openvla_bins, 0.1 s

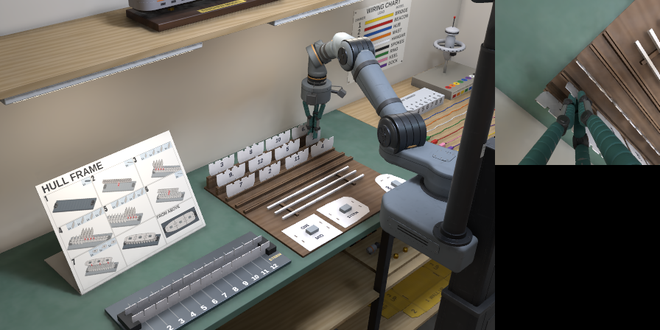R 229 -109 2176, -1 85 53, 66 41 -64, 6. Base. Camera 1125, 1 -85 -53

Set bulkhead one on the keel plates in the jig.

127 123 125 128 128 128 0 128 128 128
